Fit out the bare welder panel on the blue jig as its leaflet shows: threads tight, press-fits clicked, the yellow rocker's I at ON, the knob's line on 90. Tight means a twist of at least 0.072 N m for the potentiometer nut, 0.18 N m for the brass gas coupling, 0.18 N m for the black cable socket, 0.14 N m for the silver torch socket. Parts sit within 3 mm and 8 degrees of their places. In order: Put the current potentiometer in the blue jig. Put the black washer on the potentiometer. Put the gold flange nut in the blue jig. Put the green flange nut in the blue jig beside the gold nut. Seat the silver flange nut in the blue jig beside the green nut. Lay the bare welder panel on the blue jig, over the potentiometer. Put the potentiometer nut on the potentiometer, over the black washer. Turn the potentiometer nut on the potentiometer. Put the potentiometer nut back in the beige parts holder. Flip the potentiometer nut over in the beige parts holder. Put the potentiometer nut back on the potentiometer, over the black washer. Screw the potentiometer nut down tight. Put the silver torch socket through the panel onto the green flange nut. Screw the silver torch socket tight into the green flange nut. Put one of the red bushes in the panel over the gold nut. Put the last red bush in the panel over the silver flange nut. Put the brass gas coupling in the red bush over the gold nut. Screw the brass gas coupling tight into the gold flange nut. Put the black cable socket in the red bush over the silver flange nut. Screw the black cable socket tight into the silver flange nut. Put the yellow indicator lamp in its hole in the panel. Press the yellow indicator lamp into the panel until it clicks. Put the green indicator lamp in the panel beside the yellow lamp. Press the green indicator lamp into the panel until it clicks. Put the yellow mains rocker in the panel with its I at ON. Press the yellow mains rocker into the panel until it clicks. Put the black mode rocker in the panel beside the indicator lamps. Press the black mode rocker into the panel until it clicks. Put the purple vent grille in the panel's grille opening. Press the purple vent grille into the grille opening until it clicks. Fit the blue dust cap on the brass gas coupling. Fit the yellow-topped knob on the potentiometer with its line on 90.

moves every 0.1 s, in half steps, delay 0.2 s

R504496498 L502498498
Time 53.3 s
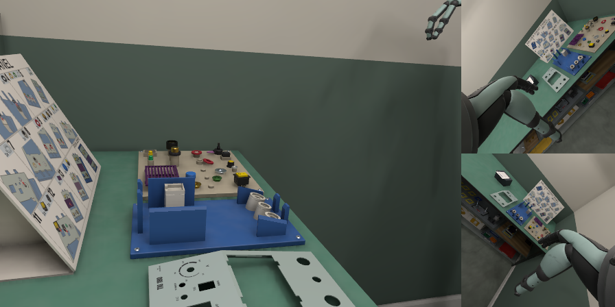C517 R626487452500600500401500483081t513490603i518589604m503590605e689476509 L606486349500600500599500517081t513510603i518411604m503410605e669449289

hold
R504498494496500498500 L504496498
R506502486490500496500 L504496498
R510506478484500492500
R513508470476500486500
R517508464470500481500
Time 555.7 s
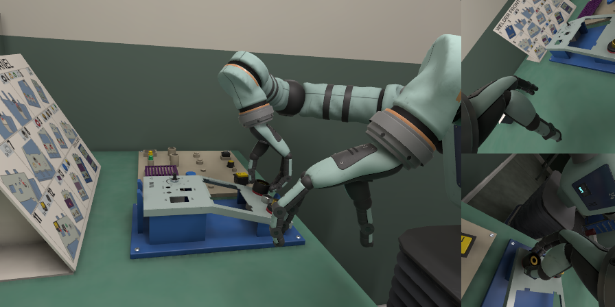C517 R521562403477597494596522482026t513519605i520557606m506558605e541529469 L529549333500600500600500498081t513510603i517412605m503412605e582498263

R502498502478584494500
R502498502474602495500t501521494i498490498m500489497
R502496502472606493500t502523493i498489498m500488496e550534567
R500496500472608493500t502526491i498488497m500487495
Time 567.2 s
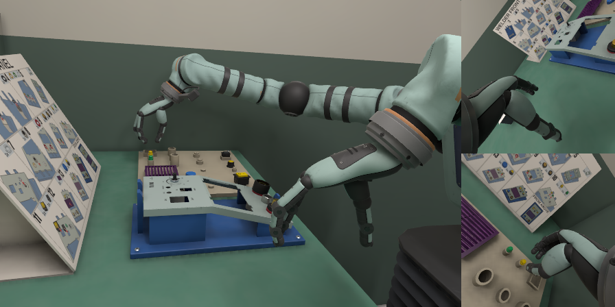C517 R454560462500600500403500475018t512524604i520555605m505554605e547530479 L529549333500600500600500498081t513510603i517412605m503412605e582498263

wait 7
R504496497
hold
hold
R505510493
R506524491
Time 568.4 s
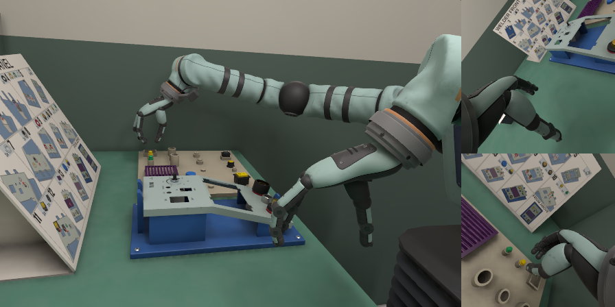C517 R454560461500600500403500476018t512524604i520555605m505554605e547530479 L529549333500600500600500498081t513510603i517412605m503412605e582498263

R505524493
R504518497
R504514499
R504510499
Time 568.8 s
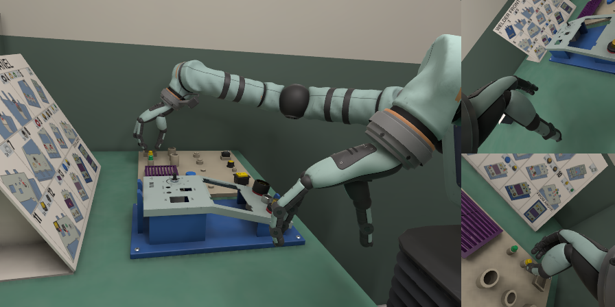C517 R454565460500600500403500476018t512524604i520555605m505554605e548532480 L529549333500600500600500498081t513510603i517412605m503412605e582498263

hold
hold
hold
Rt500504500i500495500m500495500
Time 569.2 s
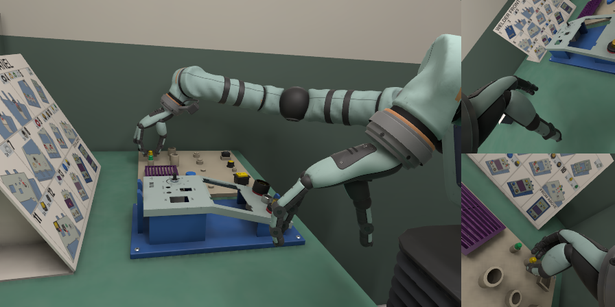C517 R454568460500600500403500476018t512524604i520555605m505554605e548534480 L529549333500600500600500498081t513510603i517412605m503412605e582498263

hold
Rt500504500i500494500m500495500
Rt500504500i500494500m500495500
Rt500504500i500494500m500495500
Rt500504500i500494500m500495500
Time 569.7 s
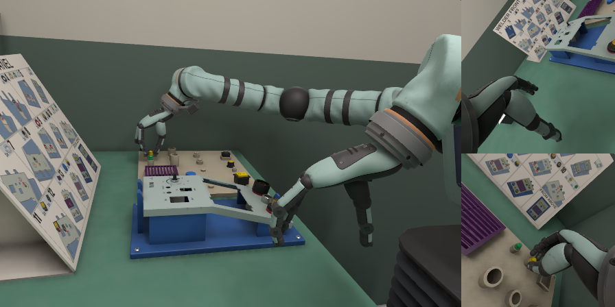C517 R454568460500600500403500476009t513528604i520550606m505549605e548534480 L529549333500600500600500498081t513510603i517412605m503412605e582498263

Rt500502500i500495499m500500499
Rt500503499i499498499m500497498
Rt501507497i499498498m499495497
Rt501506498i499499499m500495498
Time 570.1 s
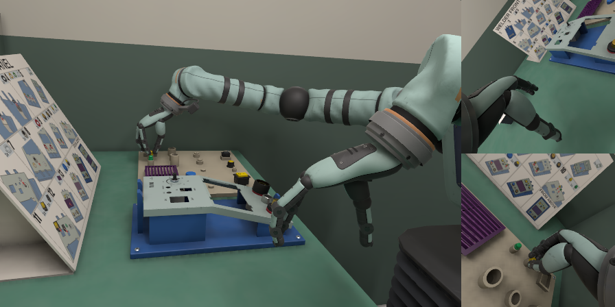C517 R454568460500600500403500476004t513530605i520544606m506547606e548534480 L529549333500600500600500498081t513510603i517412605m503412605e582498263

R504494499t501506498i500498499
R504490499m500495498
R504484499
R504480497m499494498
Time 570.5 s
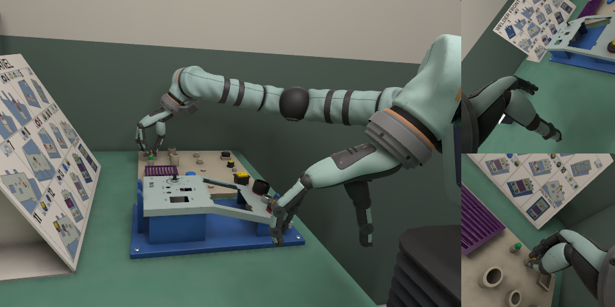C517 R454568460500600500403500476003t513531604i520544605m506548605e548534480 L529549333500600500600500498081t513510603i517412605m503412605e582498263

R504476497
R504472499
R509468482
R518466449
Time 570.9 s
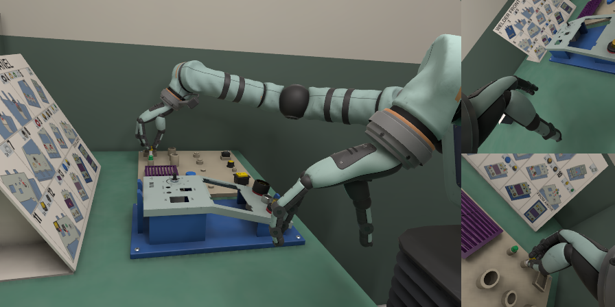C517 R454564460500600500403500476002t513531604i520544605m505547606e548532480 L529549333500600500600500498081t513510603i517412605m503412605e582498263

R527468423
R531472412t499507498
R532474408t499508497i499497499
R532478406m500495497
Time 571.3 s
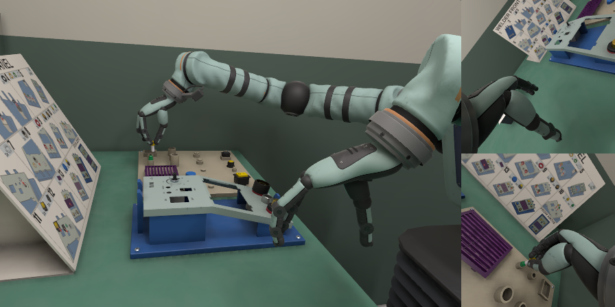C517 R458558448500600500403500476002t514531604i520544605m505546606e548530480 L529549333500600500600500498081t513510603i517412605m503412605e582498263

R532478406m500494497
R533478403
R534478405
R532478406
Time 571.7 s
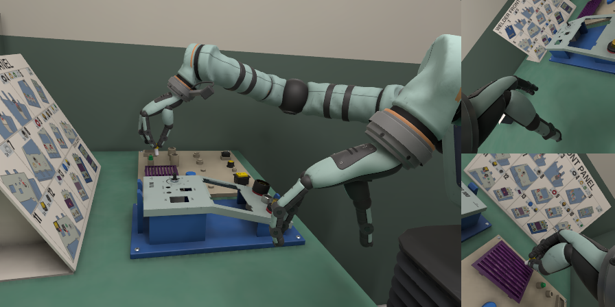C517 R464553427499600501403500476001t513532604i520544605m505547606e546528477 L529549333500600500600500498081t513510603i517412605m503412605e582498263

R532478406
R532480406
R532482406
R532488406
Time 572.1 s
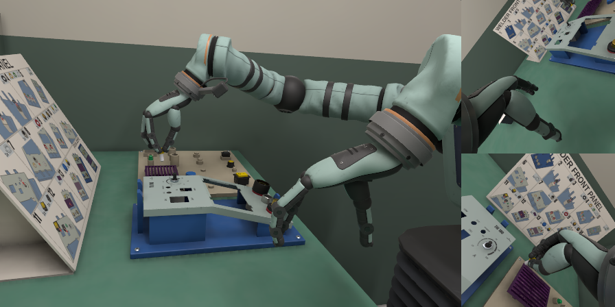C517 R470550409500600500403500476001t513532604i520544605m506547606e541526468 L529549333500600500600500498081t513510603i517412605m503412605e582498263

R529496414
R526506427
R520512447t498507498i499498500
R514510467t498506498i499499500
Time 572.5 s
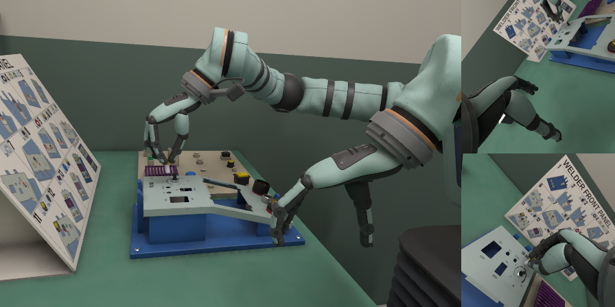C517 R477548386500600501403500476001t513532604i520543605m506547606e536524456 L529549333500600500600500498081t513510603i517412605m503412605e582498263

R509504482498500500500t498505499i500499500m499495497
R506500491
R505500495
hold
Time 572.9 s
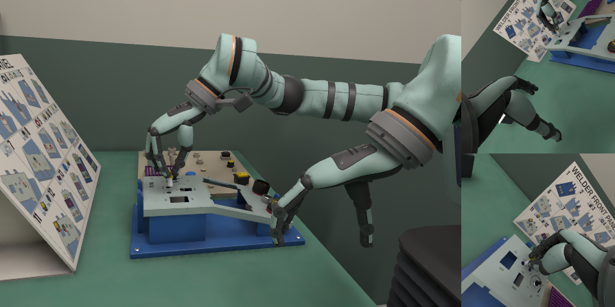C517 R479551379500600500403500476002t512531604i520544605m505547606e535525450 L529549333500600500600500498081t513510603i517412605m503412605e582498263

hold
hold
hold
hold
